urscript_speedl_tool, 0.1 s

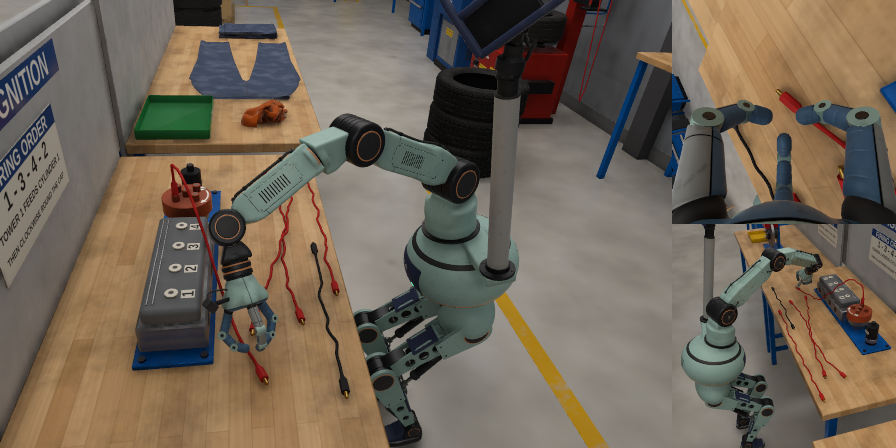R -109 777 733, 30 79 -53, -37 61 70, 30, tips 0 -23 133, 20 11 132, -20 12 133. Base. Camera 834, 3 54 84, 100 -6 0

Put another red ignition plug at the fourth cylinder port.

speedl(in_tool([0.000, 0.006, 0.010, 0.00, 0.00, 0.00]), a=5)
rq_move(202)
set_thumb([0.000, 0.000, 0.000])
set_index([0.000, 0.000, 0.000])
set_middle([0.000, 0.000, 0.000])
set_base([0.000, 0.000, 0.00])
